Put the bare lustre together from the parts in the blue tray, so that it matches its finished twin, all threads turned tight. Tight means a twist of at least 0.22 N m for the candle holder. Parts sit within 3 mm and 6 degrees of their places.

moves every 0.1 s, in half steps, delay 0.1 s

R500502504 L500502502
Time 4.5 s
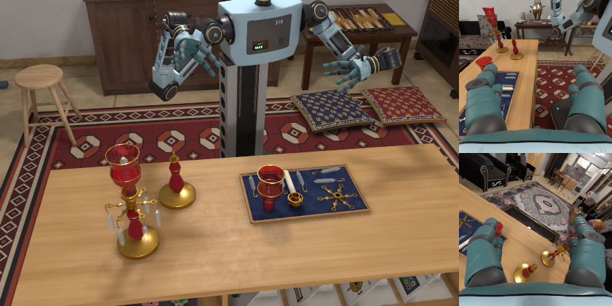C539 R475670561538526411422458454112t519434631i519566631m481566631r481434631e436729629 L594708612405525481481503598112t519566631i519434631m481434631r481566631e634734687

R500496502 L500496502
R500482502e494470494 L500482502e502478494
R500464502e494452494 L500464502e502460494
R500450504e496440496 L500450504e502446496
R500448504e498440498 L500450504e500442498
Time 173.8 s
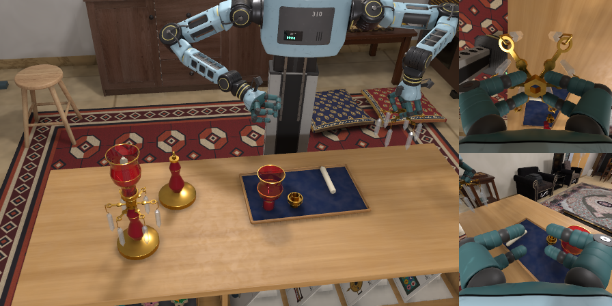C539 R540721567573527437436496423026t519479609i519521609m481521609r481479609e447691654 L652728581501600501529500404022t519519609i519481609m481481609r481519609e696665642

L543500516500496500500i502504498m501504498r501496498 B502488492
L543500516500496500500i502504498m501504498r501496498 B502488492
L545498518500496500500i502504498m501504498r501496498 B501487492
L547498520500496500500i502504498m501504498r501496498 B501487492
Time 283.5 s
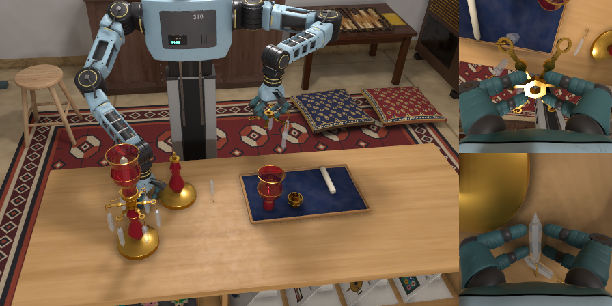C539 R428788530500600500456500410019t519482608i519518609m481518608r481483608e383701582 L533720564496600499405496469021t519518609i519481608m481482609r481518609e584665623

Rm500496501r500504501
Rt500499501i500500501m500501501r500499501
Rt500500499i500498499m500498499r500501499
Rt500502498i500496497m500496497r500504497
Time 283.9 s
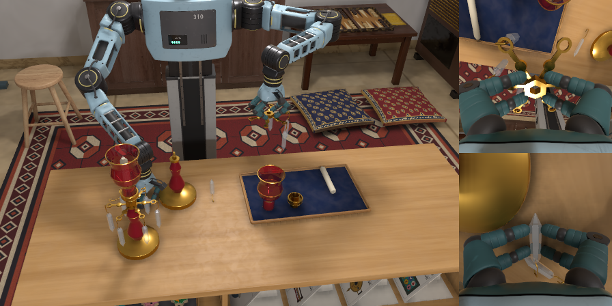C539 R428788530500600500457500410013t519486608i519514609m481515608r481485608e383701582 L533720564496600499405496469021t519518609i519481608m481482609r481518609e584665623

Rm500495498
Rm500496499r500504499
Rt500502500
hold
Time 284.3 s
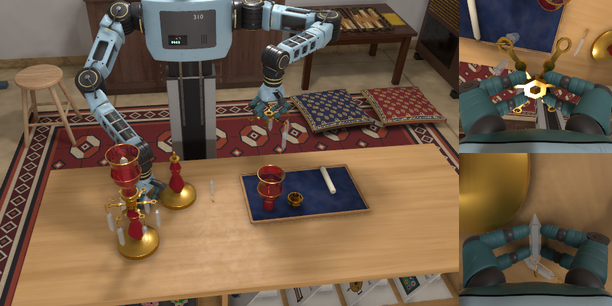C539 R428788530500600500457500410012t519486607i519514607m481514607r481486607e383701582 L533720564496600499405496469021t519518609i519481608m481482609r481518609e584665623

R498510502500502500500
hold
hold
R498510502500500500500
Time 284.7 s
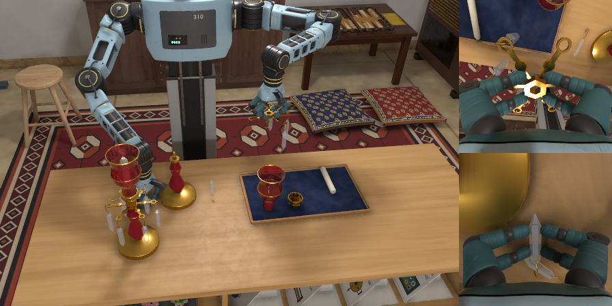C539 R428788530500600500456500410011t519486607i519514607m481514607r481486607e383701582 L533720564496600499405496469021t519518609i519481608m481482609r481518609e584665623

R498508502
R498506502
R498502502
R498498502
R498494502
R498488502
